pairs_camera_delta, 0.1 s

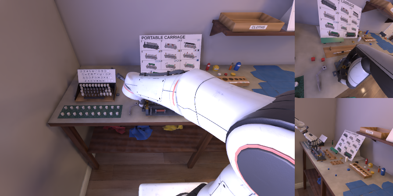R 0 27 767, -15 59 79, 70 -50 51, 3, tips 26 48 155, 26 80 157, 9 64 88, -14 62 79, -32 60 72. Base. Camera 628, 0 -71 -71

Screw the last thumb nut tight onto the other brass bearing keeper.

position x=+0 y=+1 z=+0 rotation rx=+0.0 ry=+15.9 rz=+15.5 grip=-3 thumb thumb_x=+1 thumb_y=+8 thumb_z=-4 index index_x=+1 index_y=-7 index_z=-3 middle middle_x=+0 middle_y=+0 middle_z=+0 ring ring_x=+0 ring_y=+0 ring_z=+0 little little_x=+1 little_y=+0 little_z=+0
